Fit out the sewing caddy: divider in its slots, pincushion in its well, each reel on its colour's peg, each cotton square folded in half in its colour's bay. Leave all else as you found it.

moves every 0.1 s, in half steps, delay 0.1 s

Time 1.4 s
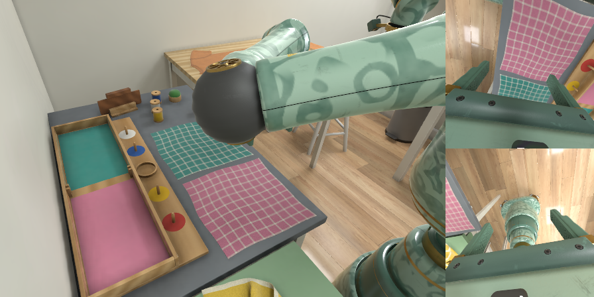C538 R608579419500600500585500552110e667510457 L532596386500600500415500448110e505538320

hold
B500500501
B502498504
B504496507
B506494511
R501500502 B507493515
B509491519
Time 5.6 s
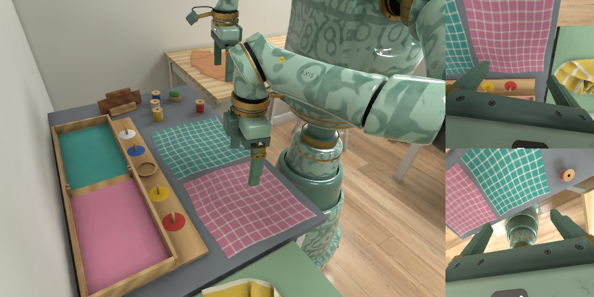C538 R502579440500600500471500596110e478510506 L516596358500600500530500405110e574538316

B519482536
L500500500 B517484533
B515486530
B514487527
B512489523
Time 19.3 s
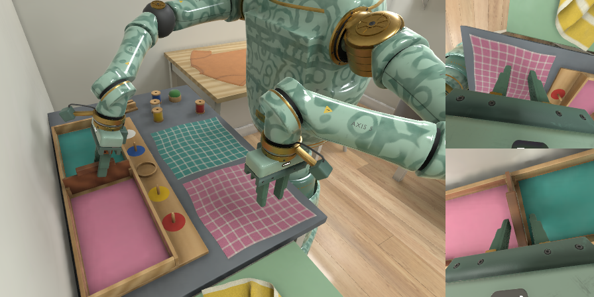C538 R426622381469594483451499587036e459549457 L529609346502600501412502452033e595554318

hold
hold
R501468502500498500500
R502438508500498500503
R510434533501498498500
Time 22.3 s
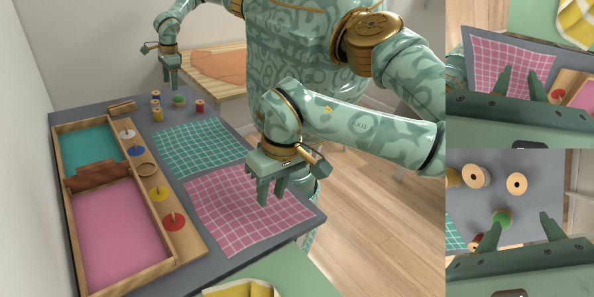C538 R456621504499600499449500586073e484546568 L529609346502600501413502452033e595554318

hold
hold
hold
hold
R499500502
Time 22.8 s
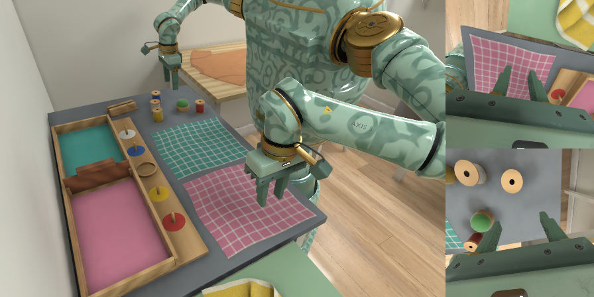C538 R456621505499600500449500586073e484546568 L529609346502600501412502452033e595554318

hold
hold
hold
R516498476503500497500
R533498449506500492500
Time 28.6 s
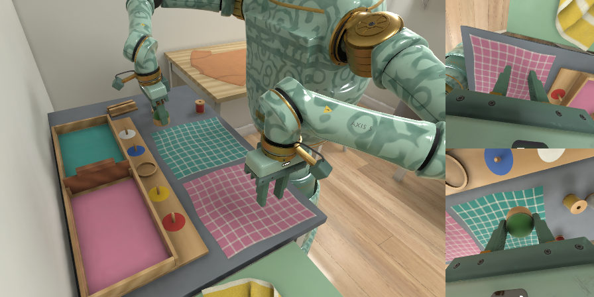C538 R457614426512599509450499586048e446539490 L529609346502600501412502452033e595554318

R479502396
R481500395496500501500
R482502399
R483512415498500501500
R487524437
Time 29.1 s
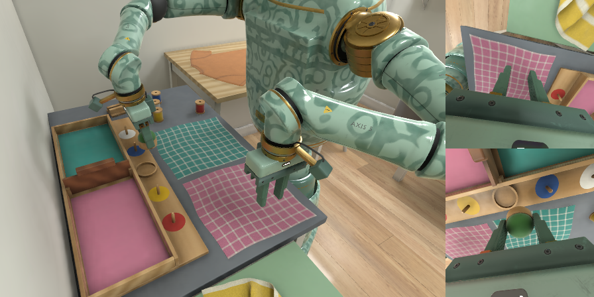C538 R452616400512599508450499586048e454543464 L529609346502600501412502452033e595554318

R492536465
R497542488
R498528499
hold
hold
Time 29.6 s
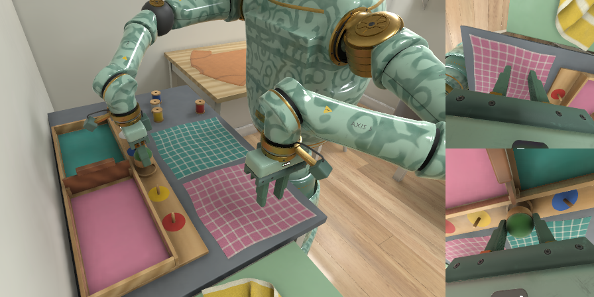C538 R451623395512599507450500586048e458548458 L529609346502600501412502452033e595554318

hold
hold
R501514504499502502500
R504526505500502506500
R503528503
R502522501
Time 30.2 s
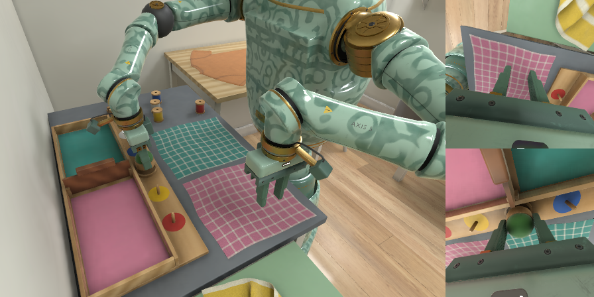C538 R451627395509599507451498587048e458550459 L529609346502600501412502452033e595554318

R500520500
R500518500
hold
hold
hold
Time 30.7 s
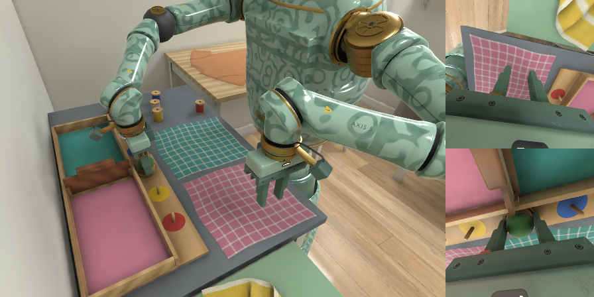C538 R451631395509599507451498587048e458553458 L529609346502600501412502452033e595554318

R501500502
R501500502500500500516
hold
hold
R500498500
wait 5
R502498501
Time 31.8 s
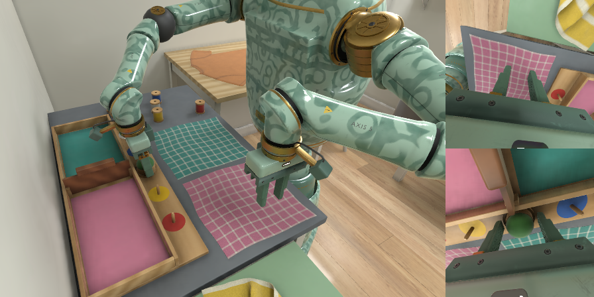C538 R451631396509599507451498587064e458553458 L529609346502600501412502452033e595554318

R504498501
hold
hold
hold
R498466501
R497434505
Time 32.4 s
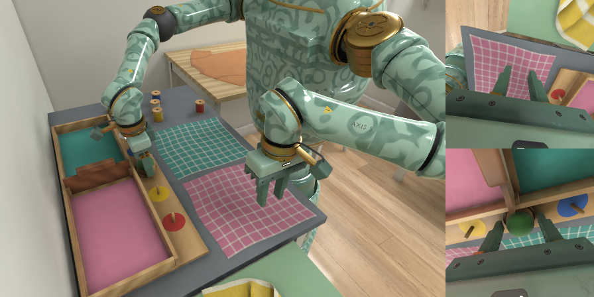C538 R452631396509599507450498587064e458551459 L529609346502600501412502452033e595554318

R496426528499508502500
R492442559499520504500
R488470587499530504500
R487494604500534506500
R488506612500538506500
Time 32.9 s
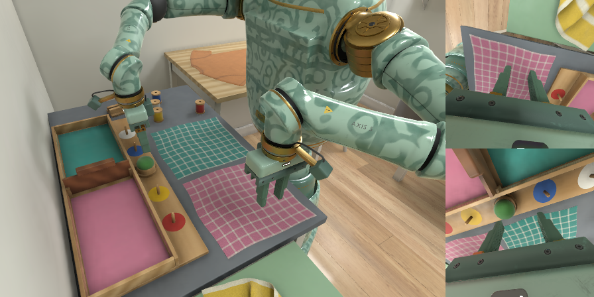C538 R450617409506600505465498594064e448541479 L529609346502600501412502452033e595554318

R488508614502538506497
R487508617502538506500e487504617
R486506613500538506500
R486508615500538506500
R488508614500538506500
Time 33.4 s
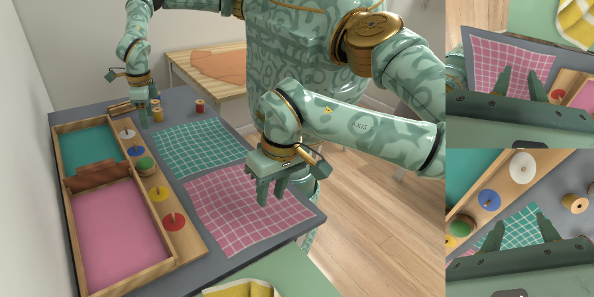C538 R446618439502600502500498600061e445541510 L529609346502600501412502452033e595554318

R488506612500538506500
R486506615502538506500
R486506613502538506500
R488508608500536506500
R493506588500528506500
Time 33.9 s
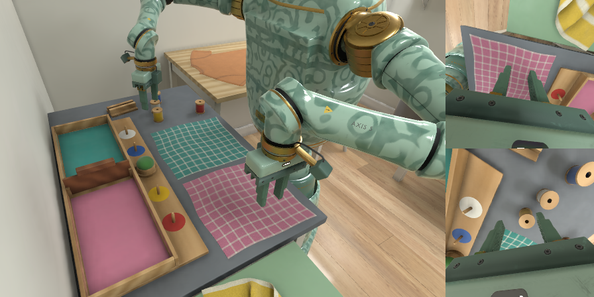C538 R443620469496600501534500594061e455542539 L529609346502600501412502452033e595554318

R494504562501520504500
R495502533502510501500
R499500511
hold
hold
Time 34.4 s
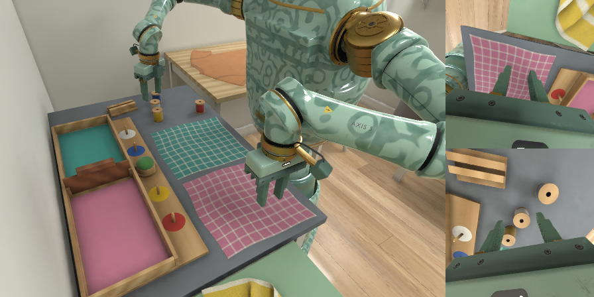C538 R442621480494600502546501589061e459543546 L529609346502600501413502452033e595554318

R508520498500500500497
R513542496500500500494
R510554499
R504554501
R500546500
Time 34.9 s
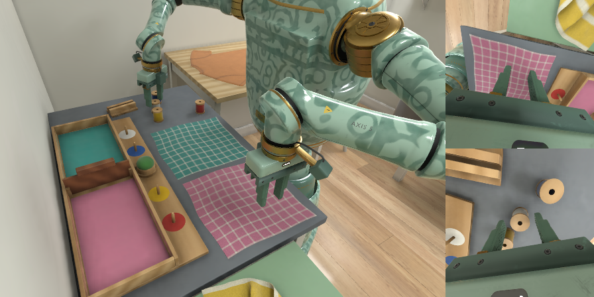C538 R444628480494600502546501589055e458546544 L529609346502600501412502452033e595554318

R500534500
R500518500501500502500
hold
hold
R502498501500500500460
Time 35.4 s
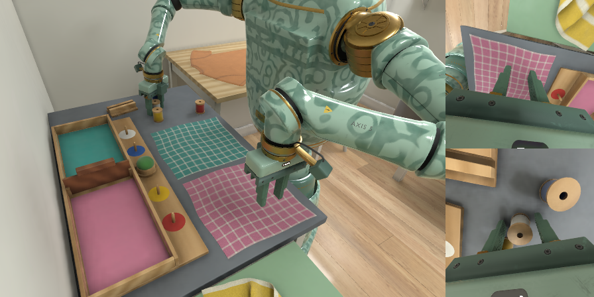C538 R444636480494600502546501589055e457549542 L529609346502600501412502452033e595554318

R502498501500500500460
R500498500500500500460
R500500500500500500490
R500500500500500500490
R501498502500500500490
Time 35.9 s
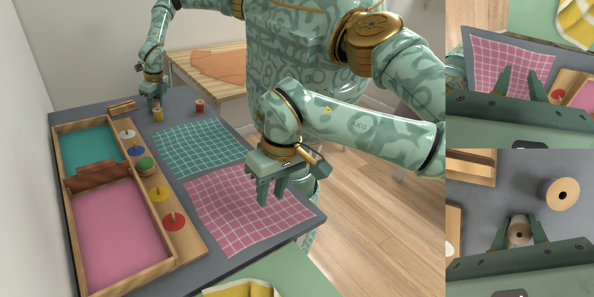C538 R444636480494600502546501589035e457549542 L529609346502600501412502452033e595554318

hold
R502500499
hold
hold
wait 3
R500466500
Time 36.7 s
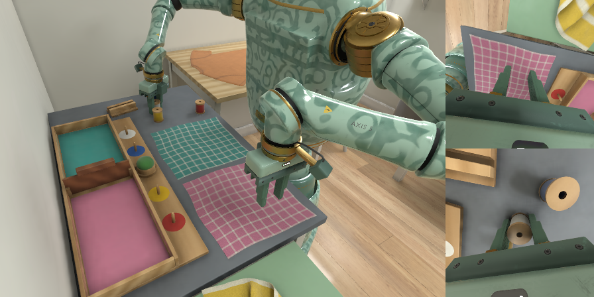C538 R444636480494600502546501589035e457549542 L529609346502600501412502452033e595554318

R499432498
R494418487500496500500
R488422472500490500500
R483446457501478498500
R478472448501468498500e473480452
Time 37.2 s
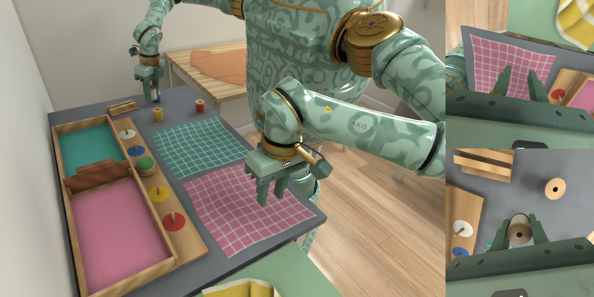C538 R442619476493600502540501591035e457543543 L529609346502600501412502452033e595554318

R476490440500464500500e470484442
R474498435498462501500
R473502431500462500500
R471502429500462500500
R471502431498462501500
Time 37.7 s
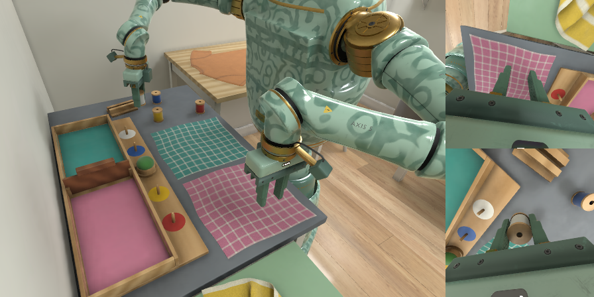C538 R434618457494600501504499600035e448539523 L529609346502600501412502452033e595554318

R471500431498462501500
R472500435500464500500
R475504438500466500500
R482514453498474501500
R489520470498484501500
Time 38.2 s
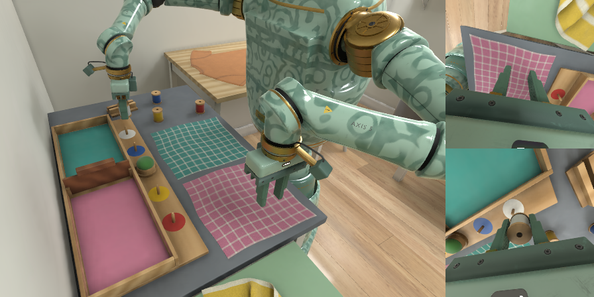C538 R427619440495600499472500596035e445540507 L529609346502600501412502452033e595554318

R494514487501492502500
hold
hold
hold
R506512500498500501500
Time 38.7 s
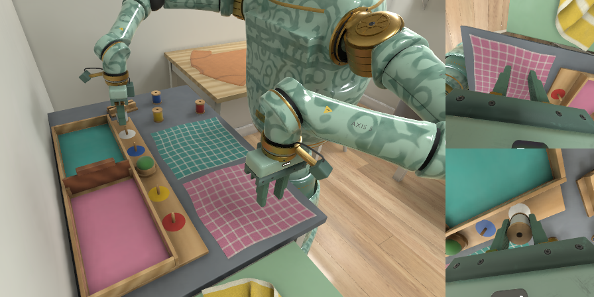C538 R426621439494600499468499595035e445541505 L529609346502600501412502452033e595554318

R510524499496500501500
R508526500
R504522501498500501500
R502524499
R500528500
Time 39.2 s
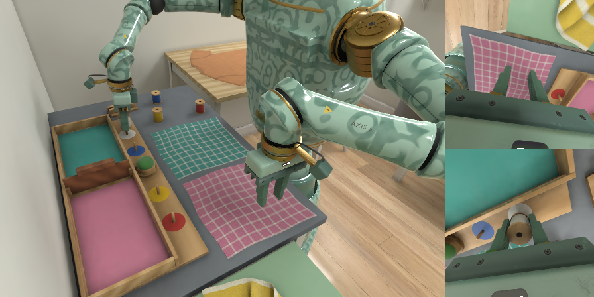C538 R427628438493600497469501595035e445545505 L529609346502600501412502452033e595554318

R500530500
R501530502
R502518501
hold
hold
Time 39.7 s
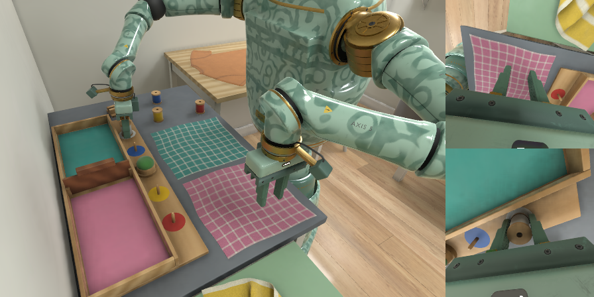C538 R427634438493600497468501595035e445549504 L529609346502600501412502452033e595554318

R500500500500500500515
R502498499
hold
hold
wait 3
R499466502
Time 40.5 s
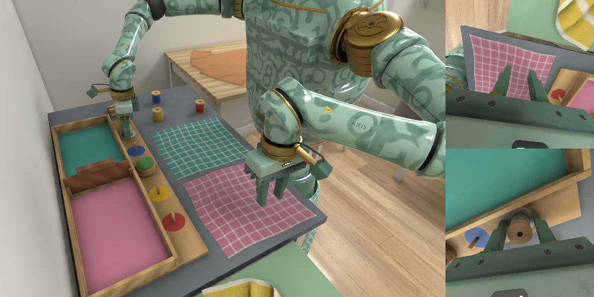C538 R427633438493600497468501595050e445549504 L529609346502600501412502452033e595554318

R500432506
R506416525499498498500
R510424549499496498503
R515456579500492500500
R522490602502490499500
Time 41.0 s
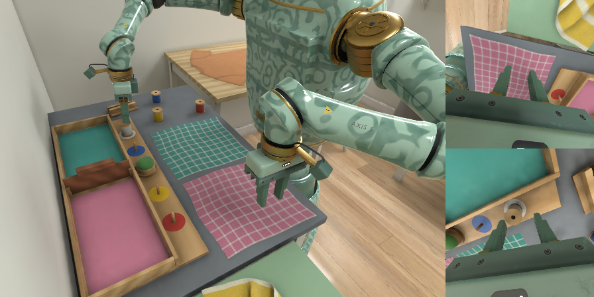C538 R428617446494600496466502594053e447538517 L529609346502600501412502452033e595554318

R525508612502490499500
R525510613502490499504
R525510613502488499500
R526510615502488499500
R525510613502490499500
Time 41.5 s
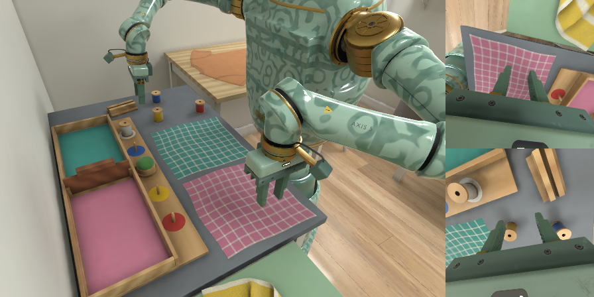C538 R435618475494600496457501590057e459539545 L529609346502600501412502452033e595554318

R524510608504490499503
R520510588504492499500
R515508564501494498500
R508504535
hold
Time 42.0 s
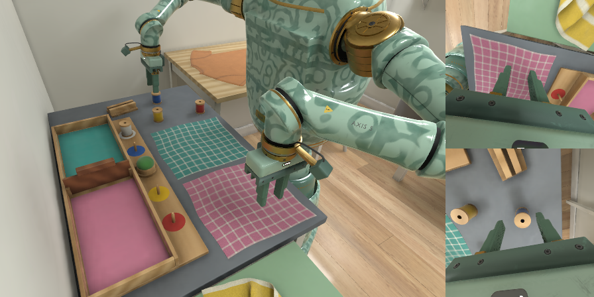C538 R440621497495600496451501587060e473543561 L529609346502600501413502452033e595554318

R501500502
hold
hold
hold
R503520495501500502500
R506544492502498501495
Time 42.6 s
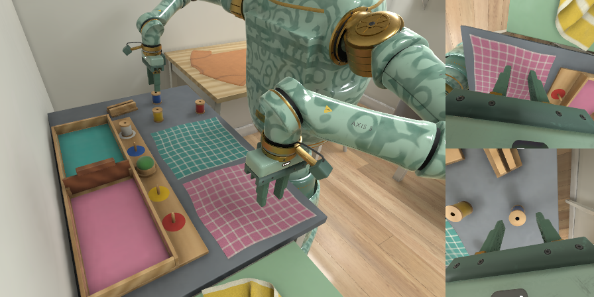C538 R441621498495600497451501587060e473543561 L529609346502600501412502452033e595554318

R505556494502498501500
R501554498
R500544500
R500532500
R501516502
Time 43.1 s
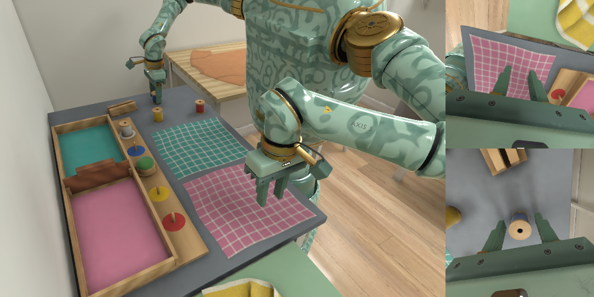C538 R441634497495600498450499586055e468545557 L529609346502600501412502452033e595554318

hold
hold
R500500500500500500460
R500500500500500500460
R502500499500500500460
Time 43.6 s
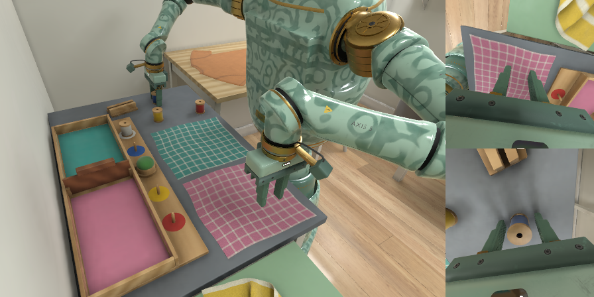C538 R441636497494600498450499587034e468545556 L529609346502600501412502452033e595554318

R502498499500500500490
R500498500500500500490
R500498500500500500490
R500500500
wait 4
R502466501
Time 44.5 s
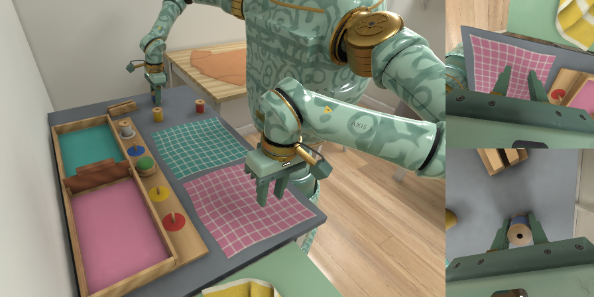C538 R441636497495600498450499587034e468545556 L529609346502600501412502452033e595554318

R501434498
R501414481
R500416458e486476488
R499442425e456472457
R498474401e431474422
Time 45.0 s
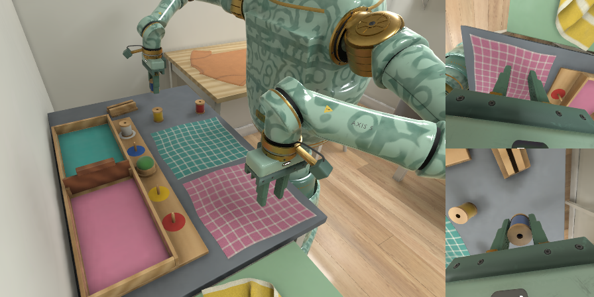C538 R441620493494600498450499586034e469542557 L529609346502600501413502452033e595554318

R499494390e429480408
R498498388498500501500e438488404
R500500389e448494403
R500502389e456500400
R498500388e463502398
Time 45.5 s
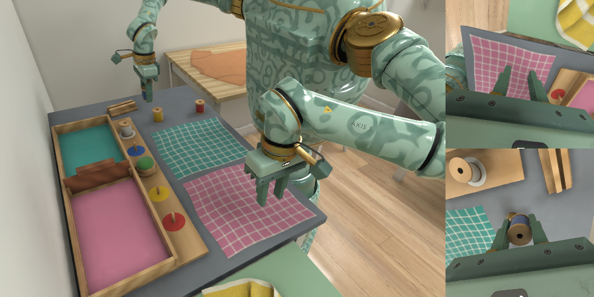C538 R441617465494600498450499587034e452537533 L529609346502600501412502452033e595554318

R499502390498502499500e472506400
R499502392
R499500392
R499500392
R499502398
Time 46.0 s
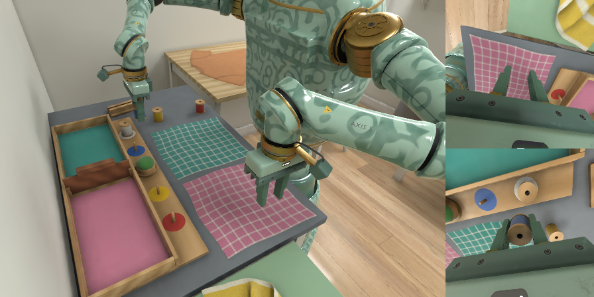C538 R440618432495600498451499587034e445539498 L529609346502600501412502452033e595554318

R499510419
R499520446496500501500
R499516475
hold
hold
